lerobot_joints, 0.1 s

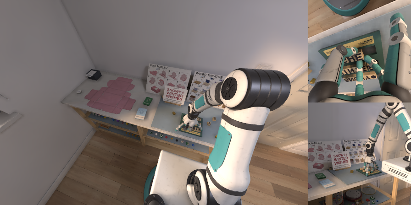R joints -11 28 128 -10 25 3, 453 55 42, 0 -8 -100, 96 29 -3, 27, tips 0 -21 147, 100 -33 139, 12 17 147, -13 18 148, -99 -32 139. Torso joints 688. Base. Camera 13 210 828, 59 19 -78, 30 -95 0
{"j1.pos": -10.6, "j2.pos": 28.3, "j3.pos": 127.9, "j4.pos": -10.1, "j5.pos": 25.1, "j6.pos": 2.8, "grip.pos": 17, "thumb_x.pos": 0.0, "thumb_y.pos": -21.0, "thumb_z.pos": 147.3, "index_x.pos": 100.2, "index_y.pos": -32.9, "index_z.pos": 139.2, "middle_x.pos": 11.6, "middle_y.pos": 16.8, "middle_z.pos": 147.0, "ring_x.pos": -13.3, "ring_y.pos": 18.2, "ring_z.pos": 148.0, "little_x.pos": -99.0, "little_y.pos": -32.4, "little_z.pos": 139.4, "t1.pos": 687.7, "forward.pos": 0.0, "left.pos": 0.0, "turn_left.pos": 0.0}

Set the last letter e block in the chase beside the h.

{"j1.pos": -10.6, "j2.pos": 28.6, "j3.pos": 127.9, "j4.pos": -11.3, "j5.pos": 25.2, "j6.pos": 4.0, "grip.pos": 18, "thumb_x.pos": 0.0, "thumb_y.pos": -21.6, "thumb_z.pos": 146.9, "index_x.pos": 99.6, "index_y.pos": -32.4, "index_z.pos": 139.5, "middle_x.pos": 12.2, "middle_y.pos": 17.7, "middle_z.pos": 146.9, "ring_x.pos": -13.6, "ring_y.pos": 19.0, "ring_z.pos": 147.9, "little_x.pos": -99.8, "little_y.pos": -32.5, "little_z.pos": 139.3, "t1.pos": 687.7, "forward.pos": 0.0, "left.pos": 0.0, "turn_left.pos": 0.0}
